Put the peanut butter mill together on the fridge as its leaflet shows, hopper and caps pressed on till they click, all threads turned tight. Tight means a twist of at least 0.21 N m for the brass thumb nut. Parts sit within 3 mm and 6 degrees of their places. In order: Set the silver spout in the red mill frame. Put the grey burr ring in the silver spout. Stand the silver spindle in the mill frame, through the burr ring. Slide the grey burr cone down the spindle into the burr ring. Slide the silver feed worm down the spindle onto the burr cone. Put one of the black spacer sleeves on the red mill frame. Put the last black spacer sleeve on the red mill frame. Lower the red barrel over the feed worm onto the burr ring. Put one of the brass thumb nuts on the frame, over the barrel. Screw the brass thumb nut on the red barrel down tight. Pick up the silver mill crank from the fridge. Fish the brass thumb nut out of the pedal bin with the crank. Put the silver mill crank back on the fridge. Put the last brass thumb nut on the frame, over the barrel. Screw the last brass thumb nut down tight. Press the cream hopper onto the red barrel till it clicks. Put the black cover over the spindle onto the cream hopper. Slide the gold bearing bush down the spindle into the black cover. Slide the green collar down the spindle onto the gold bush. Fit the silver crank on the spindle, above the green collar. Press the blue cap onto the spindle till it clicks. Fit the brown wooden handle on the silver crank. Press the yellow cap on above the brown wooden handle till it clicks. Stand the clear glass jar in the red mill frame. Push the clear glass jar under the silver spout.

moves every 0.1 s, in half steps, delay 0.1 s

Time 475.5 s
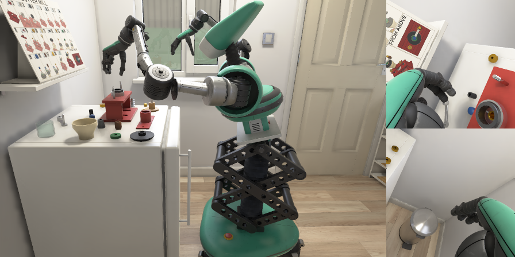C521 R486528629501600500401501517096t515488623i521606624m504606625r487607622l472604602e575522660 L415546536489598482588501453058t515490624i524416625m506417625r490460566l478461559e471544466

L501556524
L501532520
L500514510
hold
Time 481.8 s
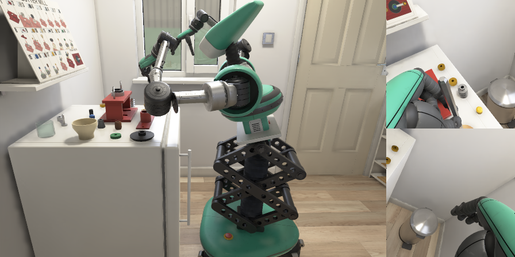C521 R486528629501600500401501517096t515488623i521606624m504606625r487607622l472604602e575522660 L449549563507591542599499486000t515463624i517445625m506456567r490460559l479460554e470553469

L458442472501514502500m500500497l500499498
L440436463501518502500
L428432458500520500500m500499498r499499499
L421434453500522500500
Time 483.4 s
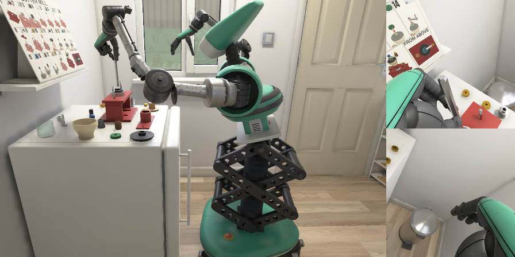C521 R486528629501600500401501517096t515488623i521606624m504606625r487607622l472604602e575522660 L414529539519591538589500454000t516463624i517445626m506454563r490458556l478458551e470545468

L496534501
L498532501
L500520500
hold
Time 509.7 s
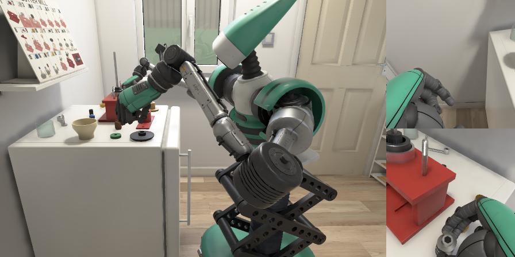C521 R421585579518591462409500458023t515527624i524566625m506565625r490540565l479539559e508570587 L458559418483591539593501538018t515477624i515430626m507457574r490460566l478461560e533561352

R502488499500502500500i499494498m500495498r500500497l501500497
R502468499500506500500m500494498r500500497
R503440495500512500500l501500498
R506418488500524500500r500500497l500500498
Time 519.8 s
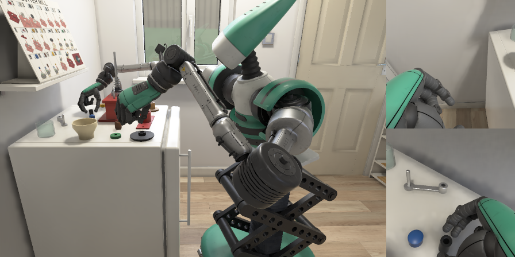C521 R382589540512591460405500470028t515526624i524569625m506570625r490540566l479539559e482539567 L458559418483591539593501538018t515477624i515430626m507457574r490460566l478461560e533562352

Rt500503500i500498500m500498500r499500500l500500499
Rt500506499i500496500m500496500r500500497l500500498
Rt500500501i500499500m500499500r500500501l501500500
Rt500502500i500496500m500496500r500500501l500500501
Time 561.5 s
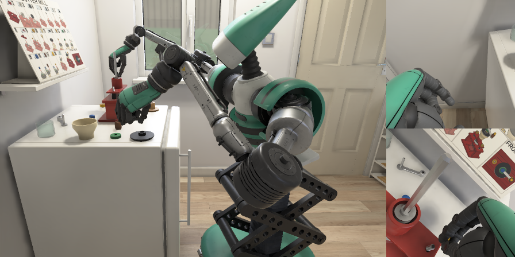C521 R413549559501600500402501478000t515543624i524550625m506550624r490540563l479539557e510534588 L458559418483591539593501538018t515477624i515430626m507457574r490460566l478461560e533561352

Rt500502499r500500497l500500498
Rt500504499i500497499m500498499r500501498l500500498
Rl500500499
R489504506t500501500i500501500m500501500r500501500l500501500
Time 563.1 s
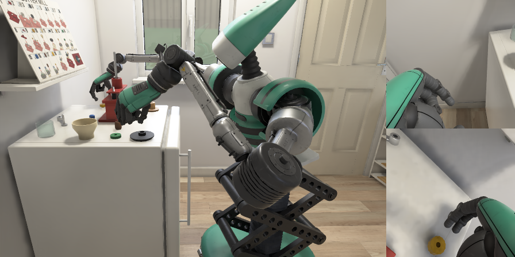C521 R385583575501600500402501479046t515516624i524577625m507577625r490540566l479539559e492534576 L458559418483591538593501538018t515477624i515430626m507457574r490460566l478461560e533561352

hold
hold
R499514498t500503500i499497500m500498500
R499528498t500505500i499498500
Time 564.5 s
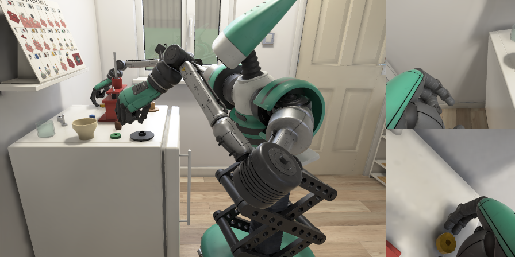C521 R385590575500600500402500479037t515521625i523572625m507573625r490540566l479539559e492537576 L458559418483591539593501538018t515477624i515430626m507457574r490460566l478461560e533561352

Rt500505500i500495500m500496500
Rt500504500i500495500m500496500
Rt500505500i500495500m500496500
Rt500505500i500495500m500496500
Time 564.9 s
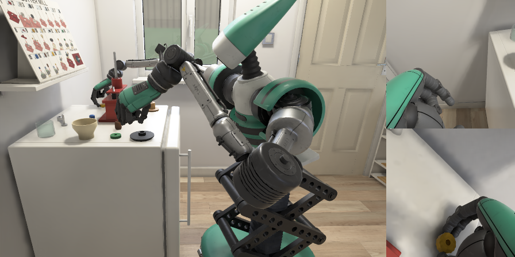C521 R385590575500600500402500479026t515526625i523566626m506568625r490540566l479539559e492537577 L458559418483591539593501538018t515477624i515430626m507457574r490460566l478461560e533561352

Rt500500499i500499500m500496501
Rm500496500
Rt500505499i500496499m500499500
Rt501513497i499493498m500498498r500500498l500500499
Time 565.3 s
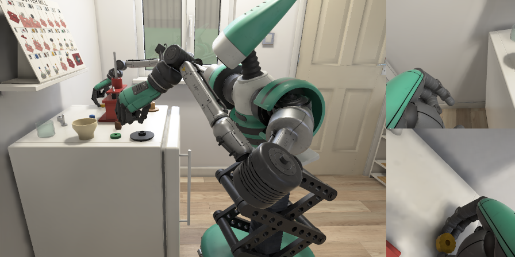C521 R385590575500600500402500479024t515525624i524565626m507564626r490540566l479539559e492537576 L458559418483591539593501538018t515477624i515430626m507457574r490460566l478461560e533561352

Rt501516497i499492498m500497498r500500497l500500497
R503488500l501500497
R503466500m499495498r500500497
R510440500i499492498r500500497l501501498
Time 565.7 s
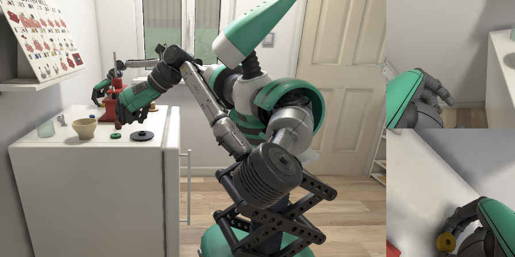C521 R385589575500600500402500479021t514528624i524565626m507565625r490540563l479539557e492536577 L458559418483591539593501538018t515477624i515430626m507457574r490460566l478461560e533561352

R524418499i499491498l500500498
R542408495t502514496m500495498r500500497l500500498
R553404486t503516496i498490497m500494498l500500498
R560406476t503517495i498489496r500501497l500501498
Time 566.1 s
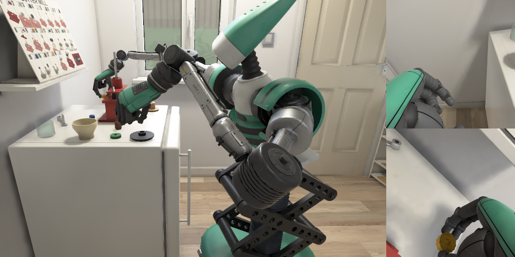C521 R390573574500600500402500479021t514528624i524565626m506564625r490540560l479540554e499532581 L458559418483591539593501538018t515477624i515430626m507457574r490460566l478461560e533561352

R563408463t503518495m500493497l500501498
R565416453l500501498
R566424448m500494498r499501498
R564444452500500497500
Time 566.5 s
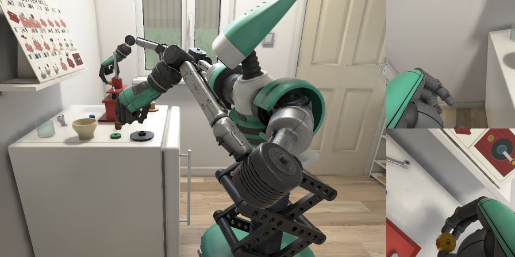C521 R402556566499600500402499479021t515528624i524565625m506564624r490541558l478541552e507532585 L458559418483591539593501538018t515477624i515430626m507457574r490460566l478461560e533561352

R558464457
R540484470r500502499l500501499
R522494485
hold
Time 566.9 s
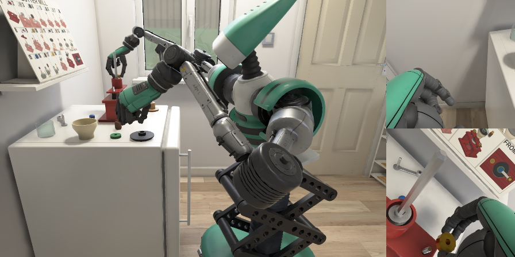C521 R412550559500600500402500479021t515528624i524565626m506564625r490542556l478542551e510534588 L458559418483591539593501538018t515477624i515430626m507457574r490460566l478461560e533561352

R502498499
hold
R502500499
R511506494497500500500
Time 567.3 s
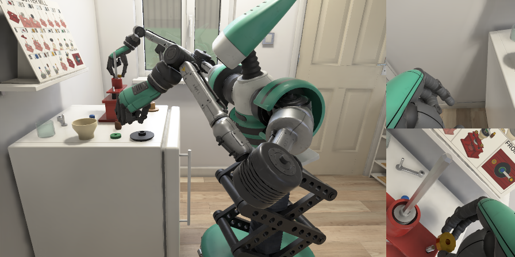C521 R413550559501600500402501479021t515528624i524565626m506564625r490543556l478542550e510534588 L458559418483591539593501538018t515477624i515430626m507457574r490460566l478461560e533561352

R518512488496500501500
R517512492
R506510498498500501500
R498508501
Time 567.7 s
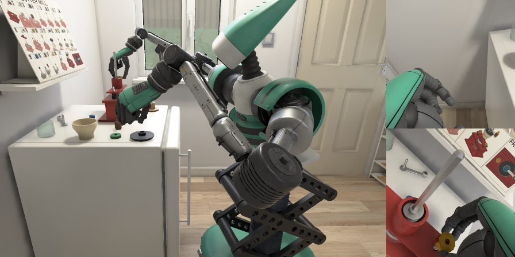C521 R415552557500600498402500479020t515529624i524565626m506562624r490543556l478542550e511538589 L458559418483591539593501538018t515477624i515430626m507457574r490460566l478461560e533561352

R497508502
R497508502
R498514501
R498522501i498487496m500498499
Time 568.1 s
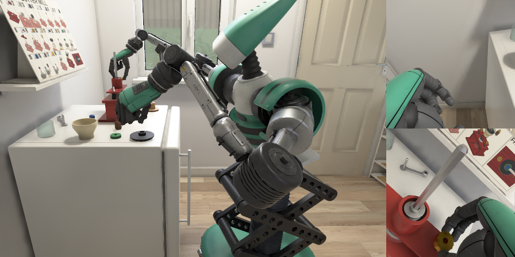C521 R415553557499600498402499479019t514529624i524565626m506561624r490543556l478542550e511538589 L458559418483591539593501538018t515477624i515430626m507457574r490460566l478461560e533561352

R498530501
R500530503
hold
R498512501t504516495m500497499
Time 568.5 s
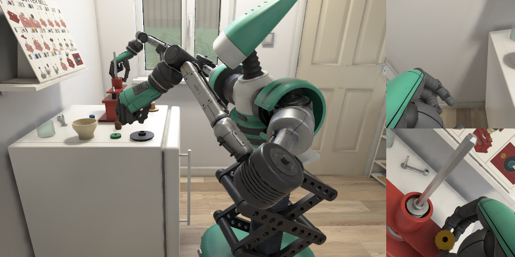C521 R415555557499600498402499479018t514530624i525565625m506561623r490543556l478542550e512541590 L458559418483591539593501538018t515477624i515430626m507457574r490460566l478461560e533562352

hold
hold
R498492501
R498474501500500497500
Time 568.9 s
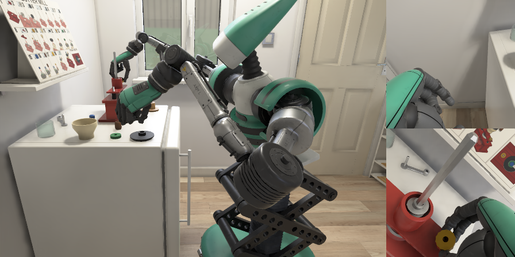C521 R415555557500600498402499479018t514530624i525565625m506560623r490543556l478542550e512540590 L458559418483591539593501538018t515477624i515430626m507457574r490460566l478461560e533562352

R495466504496500495500
R494470505491500492500
R489486506483500485500
R485496510475498479500t505516495
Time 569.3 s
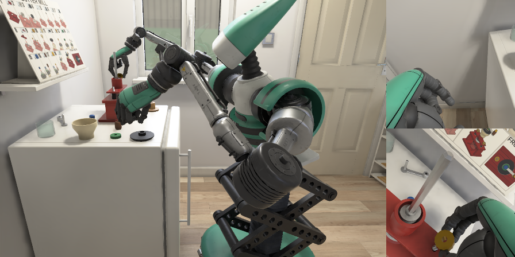C521 R414550558506600492402504479018t514530624i525565626m506559623r490543556l478542550e510533587 L458559418483591539593501538018t515477624i515430626m507457574r490460566l478461560e533561352

R479500512470498475500
R479500512469500474500
R480500511471500477500
R483502511474500480500
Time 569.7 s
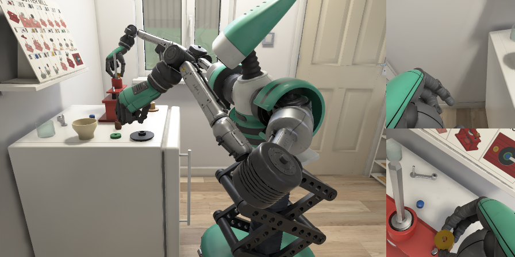C521 R410550559523593472404517477018t515530624i525566626m506559623r490543556l478542550e502527581 L458559418483591538593501538018t515477624i515430626m507457574r490460566l478461560e533561352

R489502506483500488500
hold
hold
hold
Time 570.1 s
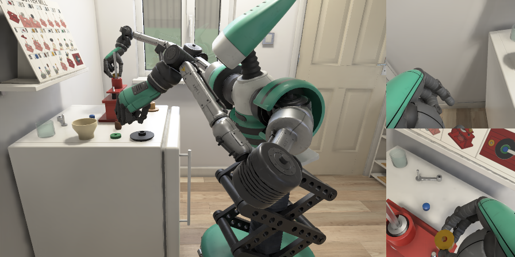C521 R409550560528589465405520475018t515530624i525566626m506559623r490543556l478542550e499526578 L458559418483591538593501538018t515477624i515430626m507457574r490460566l478461560e533561352

R511504501487500500500
R521512501473500501500
R528516503466500502500
R527514502468500502500t505515496i497486496
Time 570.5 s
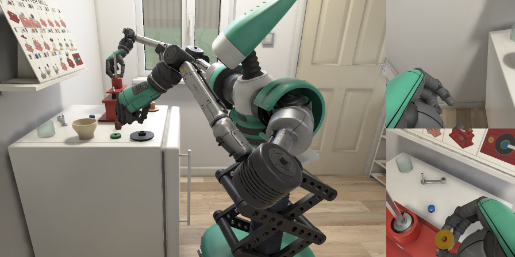C521 R412552560527584452405515473018t515530624i525566626m506559623r490543556l478542550e502532583 L458559418483591539593501538018t515477624i515430626m507457574r490460566l478461560e533561352

R517512499478500502500
R508510497
R500508497
R500508500
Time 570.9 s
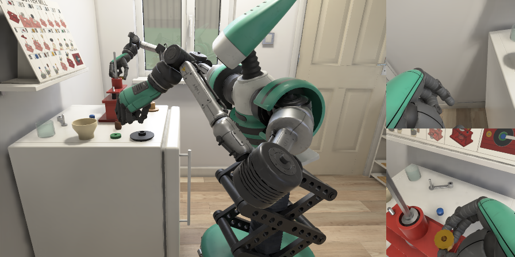C521 R415554559526579445405512472018t516530624i524566626m506559623r490543556l478542550e505536586 L458559418483591539593501538018t515477624i515430626m507457574r490460566l478461560e533561352

R500508500
R500510500
R500516500
R501522502
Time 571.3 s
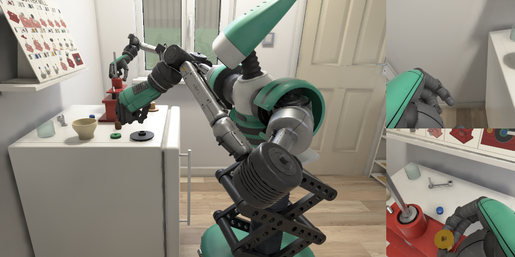C521 R414557559526579445405512472018t516530624i524566626m506559623r490543556l478542550e505537586 L458559418483591539593501538018t515477624i515430626m507457574r490460566l478461560e533561352

R503516500
hold
hold
hold
R501502502
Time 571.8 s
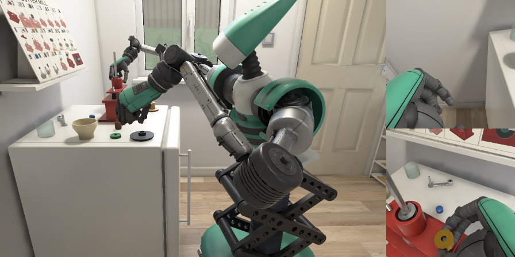C521 R415558559526579445405511472018t516530624i524566626m506559622r490543556l478542550e506538587 L458559418483591539593501538018t515477624i515430626m507457574r490460566l478461560e533561352

R501496502499500498500
R501496502493500498500
R500498503486500498500t502515496
R500506503487500500500
R501510502492500499500
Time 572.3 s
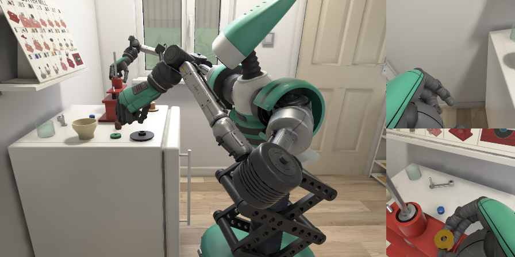C521 R414557559527576440405511471018t516530624i524566626m506559623r490543556l478542550e505538587 L458559418483591539593501538018t515477624i515430626m507457574r490460566l478461560e533561352

R501510502497500500500
hold
hold
R500502500m500501501
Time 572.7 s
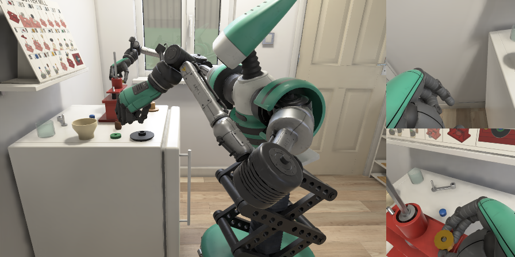C521 R414558559526574438405509471017t515529624i524566626m506558622r490543556l478542550e506539587 L458559418483591539593501538018t515477624i515430626m507457574r490460566l478461560e533561352

R500498500
R500496500499500496500
R500496500498500494500
R500498500
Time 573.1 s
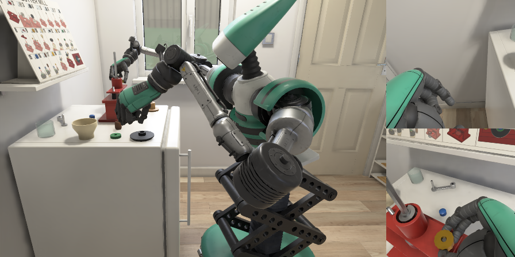C521 R414557559527574438405511471018t515530624i524566626m506559623r490543556l478542550e505538586 L458559418483591538593501538018t515477624i515430626m507457574r490460566l478461560e533561352

R500502500
hold
R502502499
R503502500
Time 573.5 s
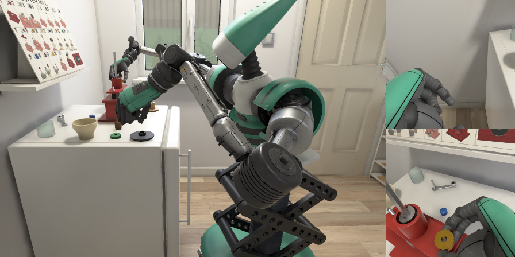C521 R414557559528573438405512471018t515530624i524566626m506560623r490543556l478542550e505538586 L458559418483591539593501538018t515477624i515430626m507457574r490460566l478461560e533561352

hold
R501502502
R498504501
R498506501
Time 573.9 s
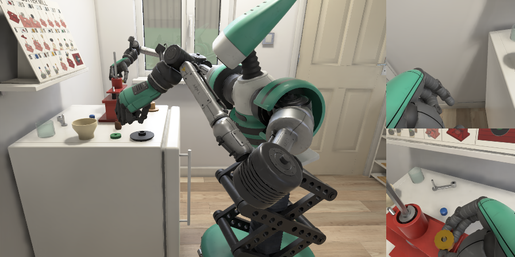C521 R414557559528573438405512471018t515530624i524566626m506559623r490543556l478542550e505538586 L458559418483591539593501538018t515477624i515430626m507457574r490460566l478461560e533561352

R500510500
Rt505515496i498485495m500499500
hold
R501508502
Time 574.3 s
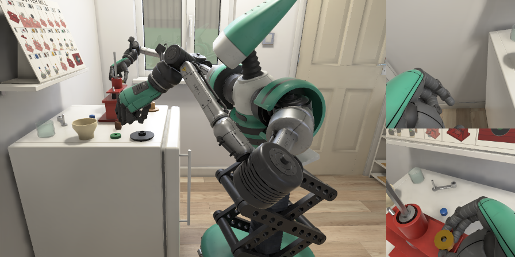C521 R414558559528573438405511471018t515529624i524565626m507559622r490543556l478542550e505538586 L458559418483591539593501538018t515477624i515430626m507457574r490460566l478461560e533561352

R501508502500500497500
hold
hold
R501492502
R501478502m499501501
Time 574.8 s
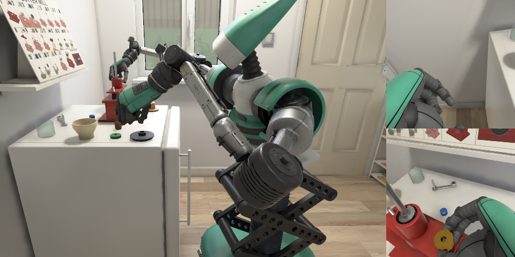C521 R414558559528573438405512471018t515529624i524565626m507559622r490543556l478542550e504538586 L458559418483591539593501538018t515477624i515430626m507457574r490460566l478461560e533562352

R502466499
R503464495
R504476486502504499500
R502490480502508499500
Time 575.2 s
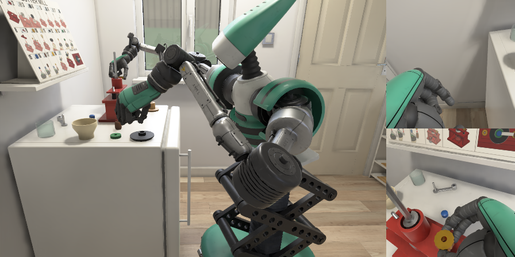C521 R415552558528573438405513472018t515529624i524565626m506560623r490543556l478542550e504536585 L458559418483591539593501538018t515477624i515430626m507457574r490460566l478461560e533561352

R502500483
hold
hold
hold
